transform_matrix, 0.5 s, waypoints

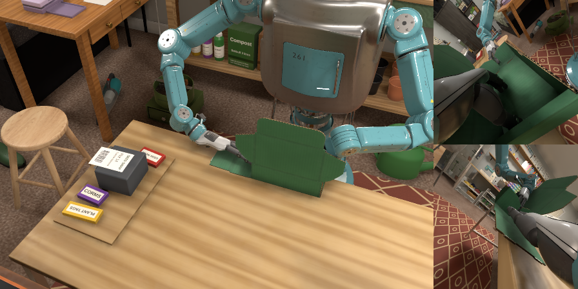R 457 -162 676, 7 43 -90, 14 89 44, 29, tips 56 104 74, 27 143 97, 4 153 102. L 474 75 733, 1 -1 -100, -7 100 -1, 75, tips 16 -1 125, 21 -91 125, 5 -90 125. Base. Camera 1398 247 1728, -66 -32 -68, -42 91 -2
right matrix: -0.987 0.143 0.069 0.457 0.159 0.887 0.434 -0.162 0.001 0.440 -0.898 0.676; gripper: 0.029; thumb: 0.056 0.104 0.074; index: 0.027 0.143 0.097; middle: 0.004 0.153 0.102
left matrix: -0.998 -0.067 0.008 0.474 -0.067 0.998 -0.007 0.075 -0.007 -0.007 -1.000 0.733; gripper: 0.075; thumb: 0.016 -0.001 0.125; index: 0.021 -0.091 0.125; middle: 0.005 -0.090 0.125
base: 0.000 0.000 0.000

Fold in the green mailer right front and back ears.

right matrix: -0.990 0.130 0.063 0.484 0.144 0.890 0.433 -0.098 0.001 0.438 -0.899 0.675; index: 0.027 0.144 0.097
left matrix: -0.998 -0.068 0.001 0.473 -0.068 0.998 -0.010 0.078 -0.001 -0.010 -1.000 0.721; gripper: 0.060; thumb: 0.016 -0.004 0.125; index: 0.021 -0.088 0.125; middle: 0.004 -0.089 0.126
